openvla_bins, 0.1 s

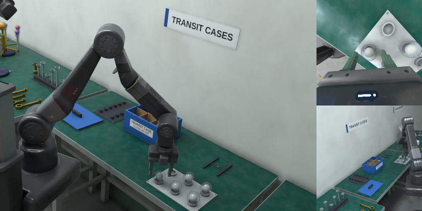R 7 266 1456, -12 84 54, 99 7 11, 64. Base. Camera 1729, 11 -89 -44

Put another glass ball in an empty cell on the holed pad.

128 128 129 128 128 128 148 128 128 128
